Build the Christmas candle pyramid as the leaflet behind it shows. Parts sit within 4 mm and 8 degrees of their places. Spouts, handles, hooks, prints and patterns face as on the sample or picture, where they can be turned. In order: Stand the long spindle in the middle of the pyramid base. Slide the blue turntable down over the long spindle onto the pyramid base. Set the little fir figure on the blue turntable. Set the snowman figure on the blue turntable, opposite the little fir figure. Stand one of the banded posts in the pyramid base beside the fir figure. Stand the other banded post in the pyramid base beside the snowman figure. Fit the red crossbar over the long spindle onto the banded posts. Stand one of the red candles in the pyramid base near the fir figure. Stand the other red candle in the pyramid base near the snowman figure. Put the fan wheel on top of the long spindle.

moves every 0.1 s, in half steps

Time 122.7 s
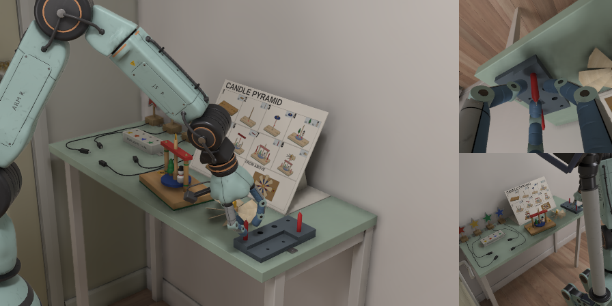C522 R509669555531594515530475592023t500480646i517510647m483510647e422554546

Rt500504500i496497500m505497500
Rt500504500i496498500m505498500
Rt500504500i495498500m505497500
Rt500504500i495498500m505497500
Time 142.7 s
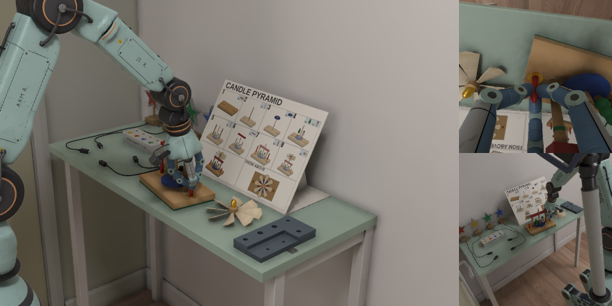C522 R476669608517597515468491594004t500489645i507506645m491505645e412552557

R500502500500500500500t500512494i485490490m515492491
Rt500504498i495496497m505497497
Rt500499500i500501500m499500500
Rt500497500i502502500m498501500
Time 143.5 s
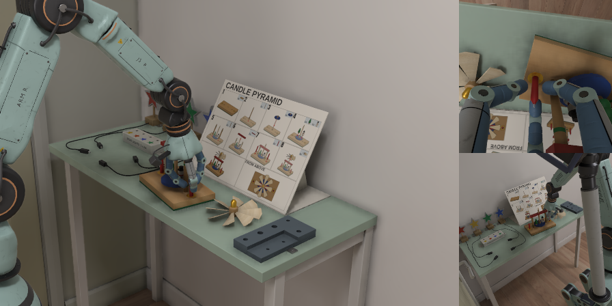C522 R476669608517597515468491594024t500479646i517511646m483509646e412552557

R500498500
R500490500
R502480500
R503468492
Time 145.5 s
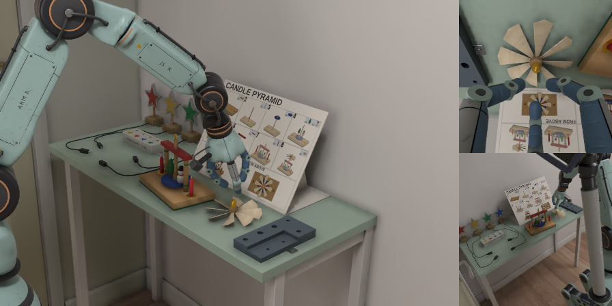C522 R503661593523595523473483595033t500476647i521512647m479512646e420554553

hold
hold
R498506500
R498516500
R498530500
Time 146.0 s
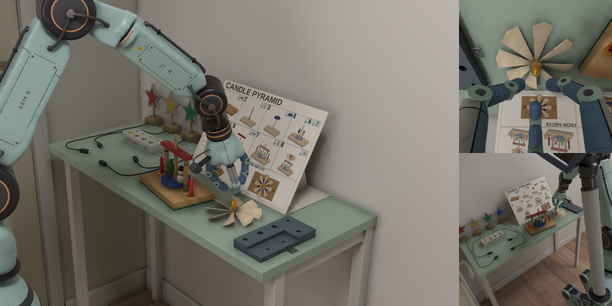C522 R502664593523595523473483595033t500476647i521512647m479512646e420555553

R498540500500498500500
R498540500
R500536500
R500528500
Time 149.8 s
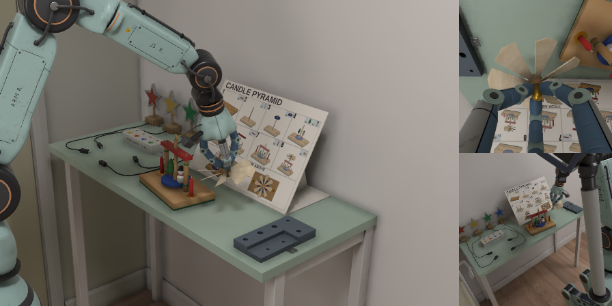C522 R496648598520595523473483595010t500489646i512508647m488508646e412550551

R456426539501500506500
R448440544499500506500
R445450550499500506500
R439460553499500506500
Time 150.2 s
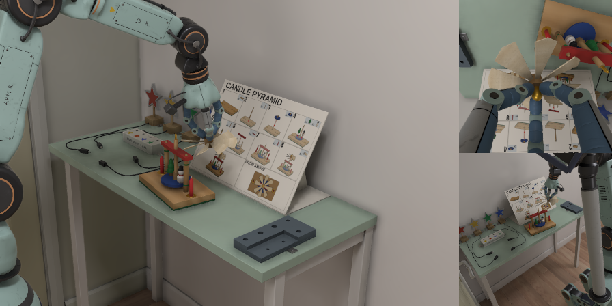C522 R485634608517596522474483595010t500489646i512508647m488508646e404547549

R439472555499500506500
R437480557499500506500
R437486555499500506500
R446496546
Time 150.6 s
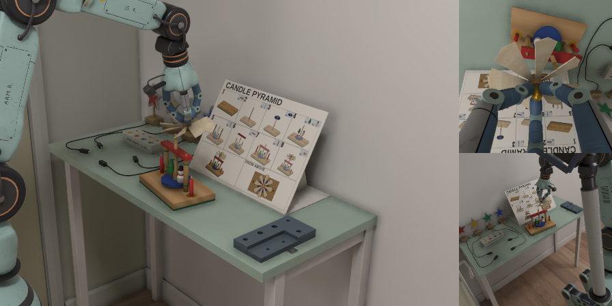C522 R471629620513597520475484595010t500489646i512508647m488508646e401547549

R459510534500500504500
R480518518
R495520507
R500514500
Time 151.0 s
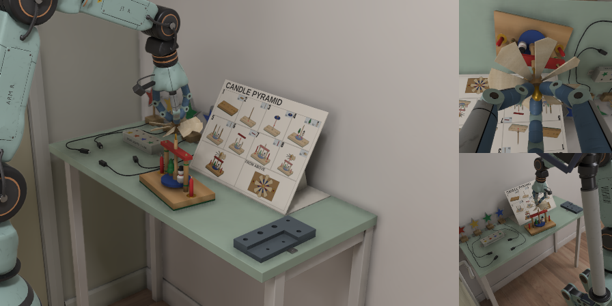C522 R466631624512597520476484596010t500489646i512508647m488508646e402547550

hold
hold
R500500500
hold
R500504500
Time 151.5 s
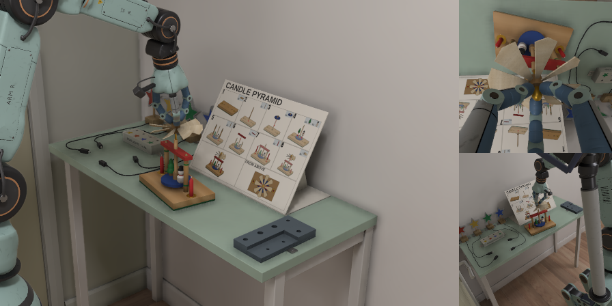C522 R466633624511597520475483595010t500489646i512508647m488508646e402547550

R500510498i488491492m509495495
R500514498
R498514498
R498516500
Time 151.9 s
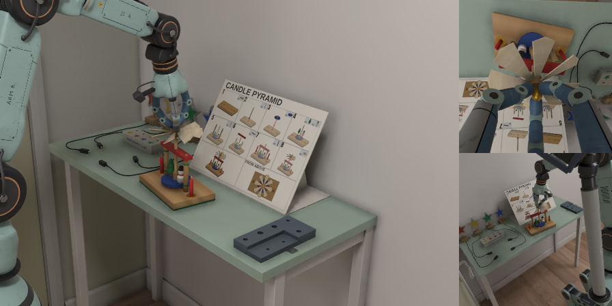C522 R465636624511597520475483595010t500489646i512507646m488508645e402547550

R500516500
R500516500
R500512500
R500508500
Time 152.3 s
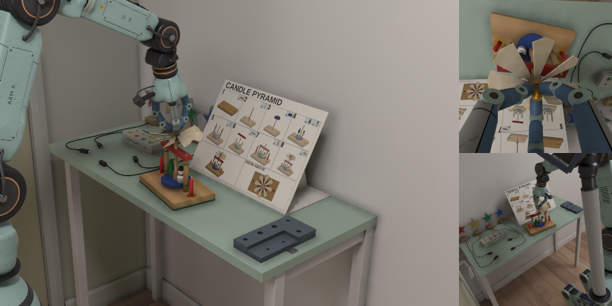C522 R465638624512597520475483595010t500489646i512507646m488508645e402547551

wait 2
R500504500
R500502500500500500500t500506497i491494495m506496497
Rt500502499i497498498m502499499
Rt500499500i501501500m499501500
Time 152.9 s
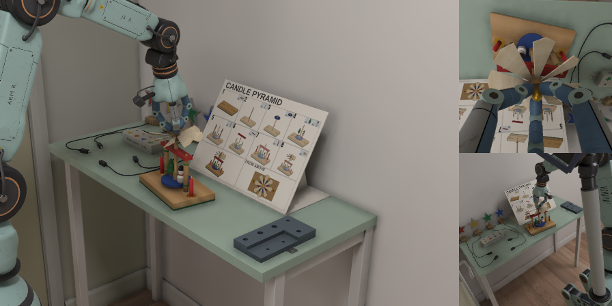C522 R465638624511597520475483595010t500489646i512507646m488508646e402547551

Rt500497500i503502500m497502500
Rt500495500i504502500m496502500
Rt500488500i508504500m491504500
Rt500487500i505503500m494502501
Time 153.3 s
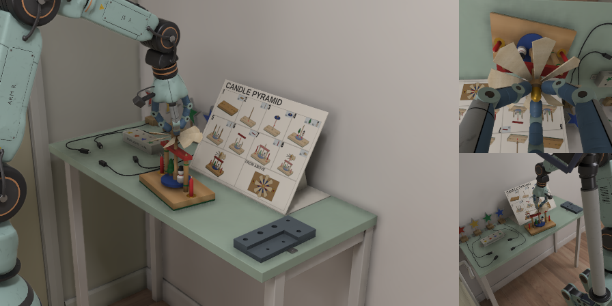C522 R465638624511597520475483595018t500486646i515509646m484510646e402547551

Rm497501501
R500498500t500498500i501500500
R500488500t500502500
R500478500
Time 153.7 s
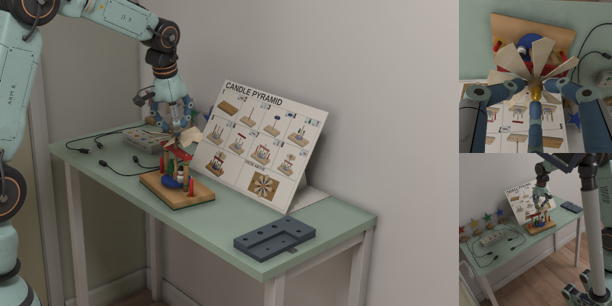C522 R465637624511597520475483595031t500476646i519511646m480512647e402547551

R500464500
R496452500t500498500i503501500m498501500
R474452505
R451458509
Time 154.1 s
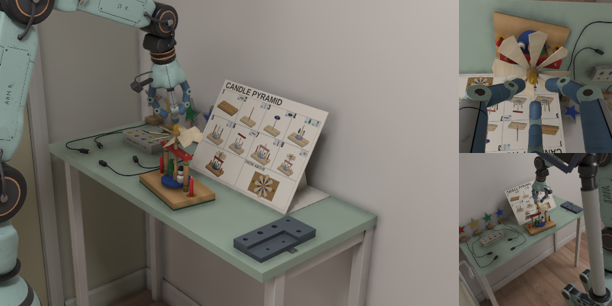C522 R463628625512597520475483595033t500475646i521512646m479512647e400546548

R431466511
R423474510
R419476512
R419478512
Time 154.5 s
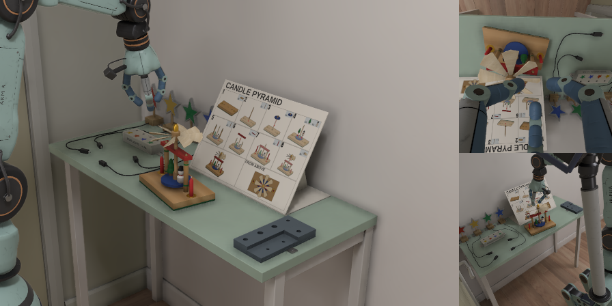C522 R447621627512597520475483595035t500475646i522512646m478513647e394544541

R423478512
R437482509
R454488507
R470492505
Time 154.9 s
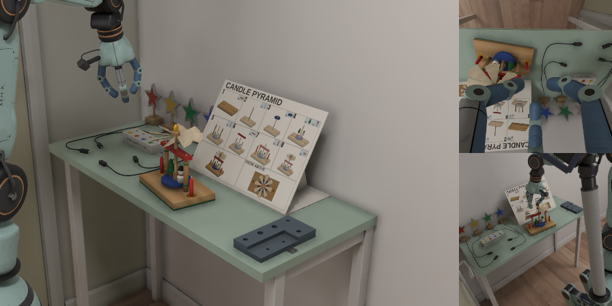C522 R433617629512597520475483595035t500475646i522512646m478513647e393543536

R486496503
hold
hold
hold
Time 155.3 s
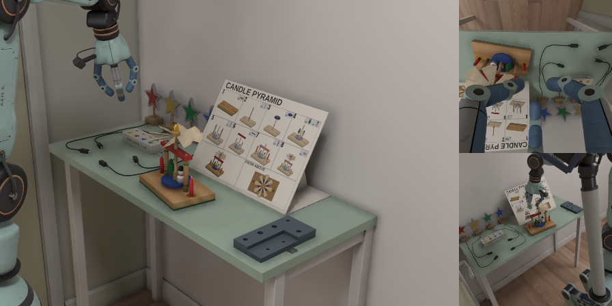C522 R431617629512597520475483595035t500475646i522512646m478513647e393543536

hold
hold
hold
hold
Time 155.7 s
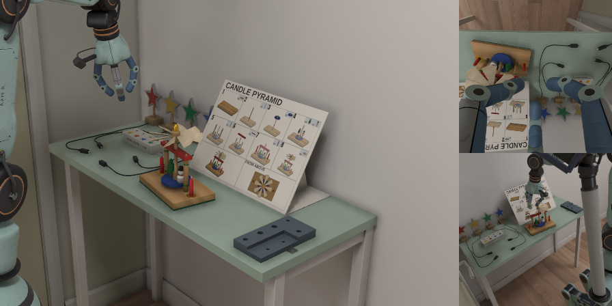C522 R431617629512597520475483595035t500475646i522512646m478513647e393543536

hold
hold
hold
hold
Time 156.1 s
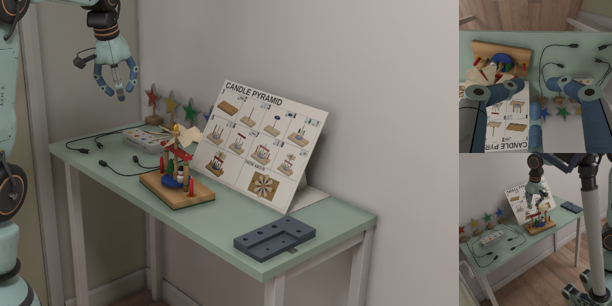C522 R431617629512597520475483595035t500475646i522512646m478513647e393543536

done
